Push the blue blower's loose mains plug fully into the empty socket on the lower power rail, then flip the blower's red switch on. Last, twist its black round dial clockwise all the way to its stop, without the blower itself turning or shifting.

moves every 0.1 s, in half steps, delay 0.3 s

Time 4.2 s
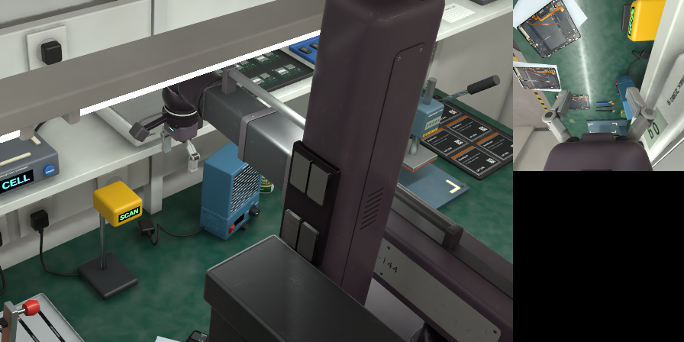C537 R476712539500600500434500575070e492663520

hold
R503500501500494500500
R508500503498484501495
R516500505497466499500
R523500506497450499494
R528500506496438500500
R530500507494432501500
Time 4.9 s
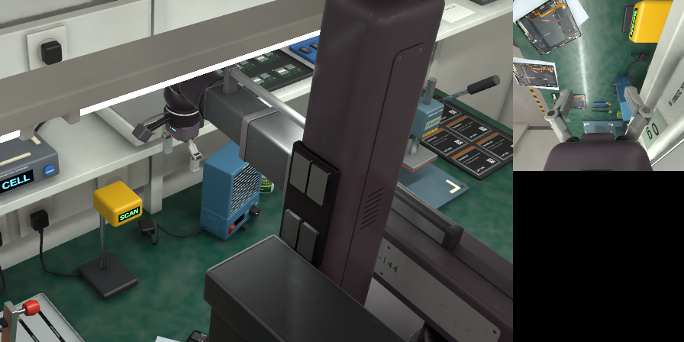C537 R478712539500600499424501565065e494663521

R532500510494428501500
R532500510494428501500
R530500507494430501500
R530500507495434503500
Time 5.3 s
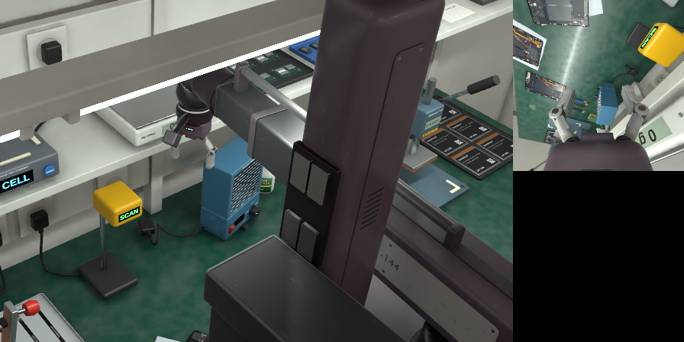C537 R484711541501600496402502522060e499663523

R523500506496446502500
R516500505496462502500
R510500502498478501500
hold
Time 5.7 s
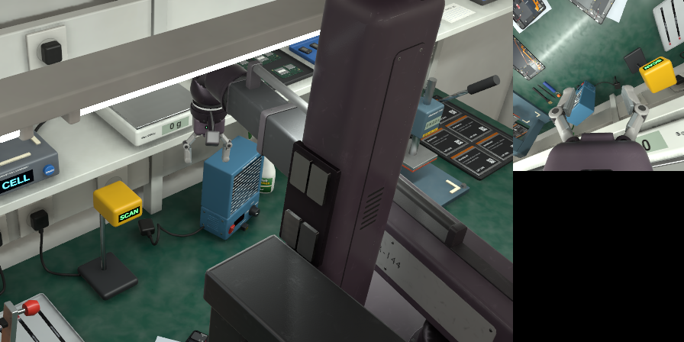C537 R490711542503600493403501474060e503663526

hold
hold
R501500502
R501504502
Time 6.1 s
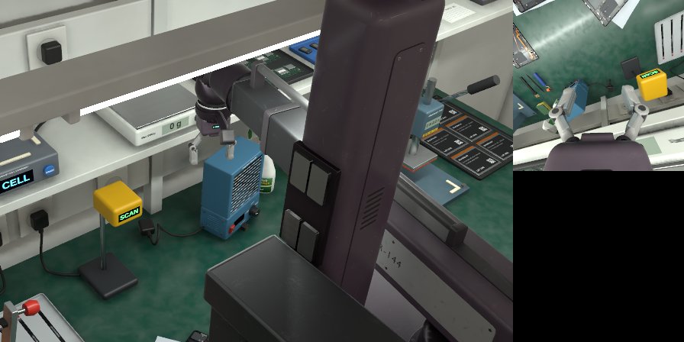C537 R491711542503600492406500465061e504663526

R500510500e499512503
R500520500e498520501
R500528500e498528501
R500534500e500534500
R500540500e500538500
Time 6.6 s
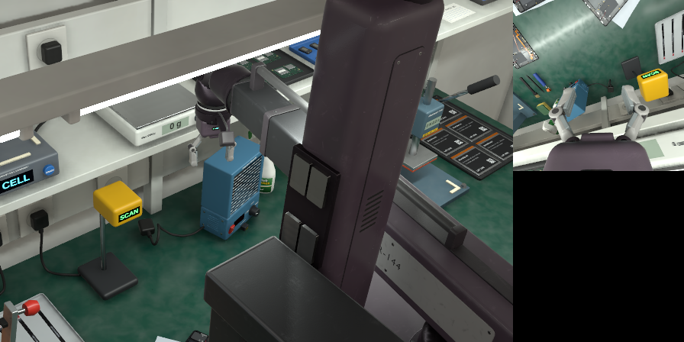C537 R491713543503600492406500465060e504664526

R500546500e500542500
R501554502e500544500
R501558502e500544500
R500556500e500544500
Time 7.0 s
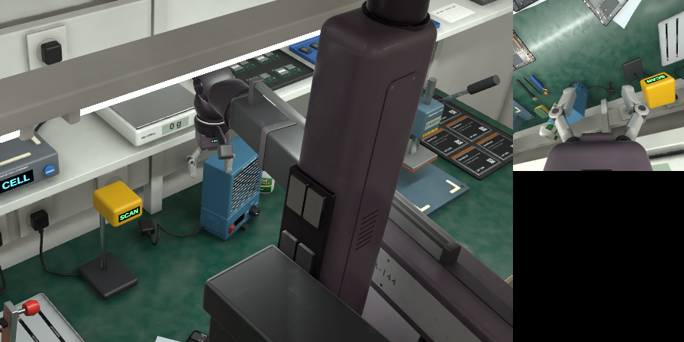C537 R491722543503600492406500465060e504673526

R500558500e500544500
R500556500e500544500
R502558499e500544500
R502558499e500544500
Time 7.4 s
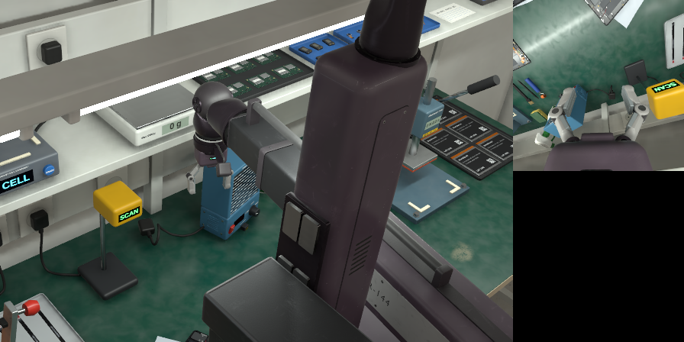C537 R491732543503600492406500465060e504683526

R500558500e500544500
R501558502e499544503
R500558500e499544503
R500558500e500544500
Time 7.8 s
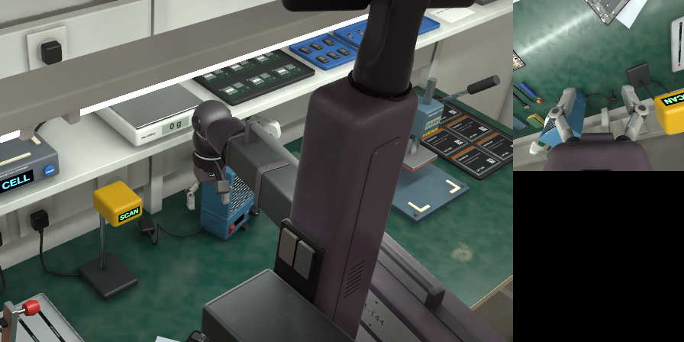C537 R491742543503600493406500465061e504693526

R500558500e500544500
R500556500e501544502
R500556500e500544500
R500556500e500544500
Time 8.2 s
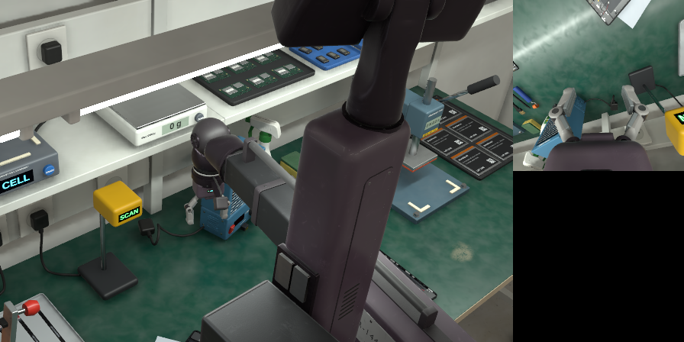C537 R491752543503600493406500465060e504703526

R500556500e500544500
R501556502e501544502
R501558502e500544500
R500558500e500544500
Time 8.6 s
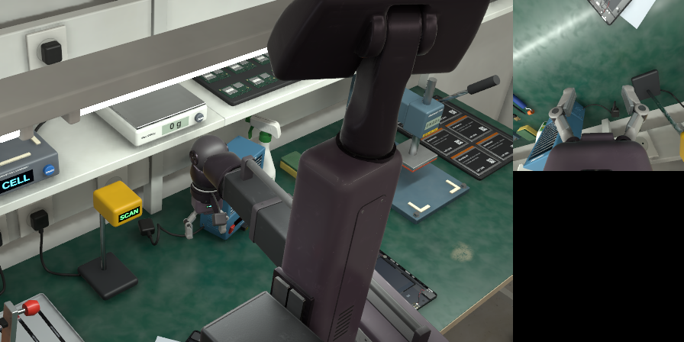C537 R491761543503600492406500465060e504711526

R500556500e500544500
R500556500e500544500
R502556499e500544500
R502556499e500544500
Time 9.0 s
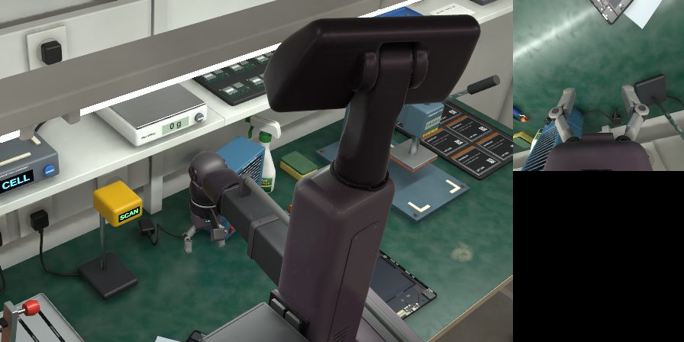C537 R491772543503600492406500465060e504723526

R500556500e500544500
R500558500e498544501
R500556500e500544500
R500552500e499544503
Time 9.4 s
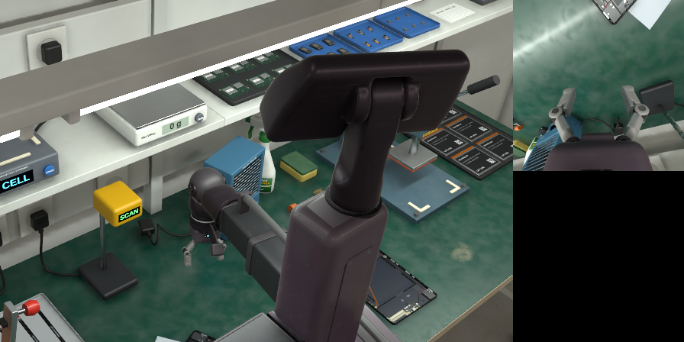C537 R491782543503600492406500465061e504733526

R500548500e499544503
R500538500e499540503
R501526502e499528503
R501516502e499516503
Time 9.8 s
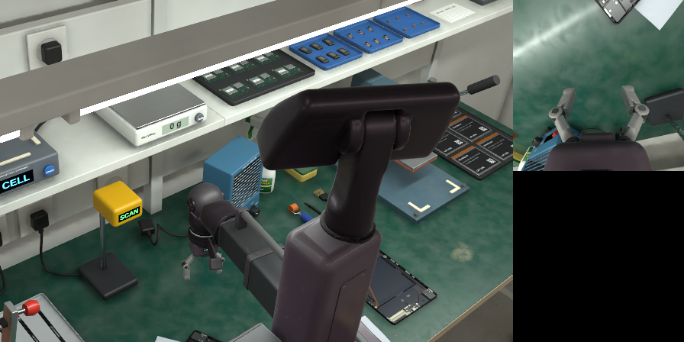C537 R491792543503600492406500465060e504743526

R500508500
hold
hold
hold
